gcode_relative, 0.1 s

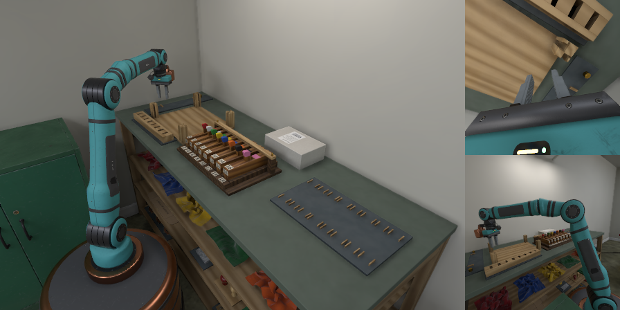R 790 -111 999, 0 -1 -100, 16 99 -1, 36. Base. Camera -887 -622 1610, 86 6 -51, 6 -100 -1

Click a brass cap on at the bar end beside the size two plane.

G91 G1 X16.1 Y18.0 Z-4.8 A0.2 B0.0 C-1.6 S36.3
